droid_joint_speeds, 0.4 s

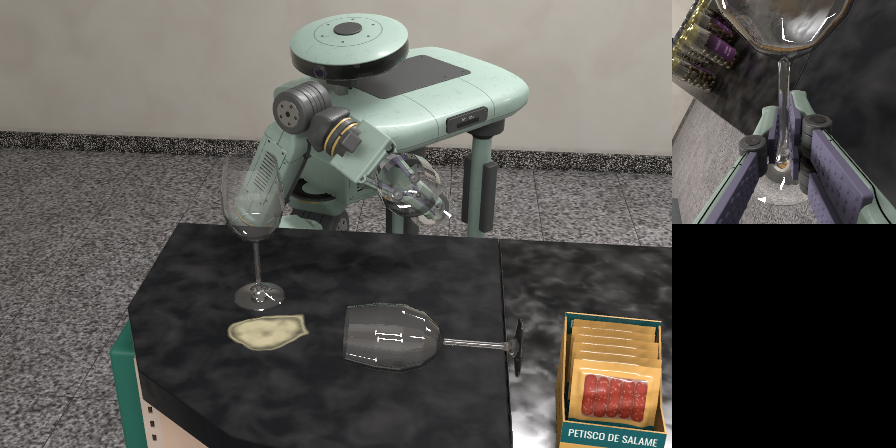R joints -29 107 -29 70 -93 86 51, 433 561 1374, -25 88 -39, 70 -12 -70, 7. Torso joints 598. Camera 1208 1377 1955, -53 -70 -48, -79 61 -2

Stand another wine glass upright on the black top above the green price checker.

[0.43, -0.11, 0.05, 0.48, -0.19, -0.07, -0.25, 1.00, 0.000]
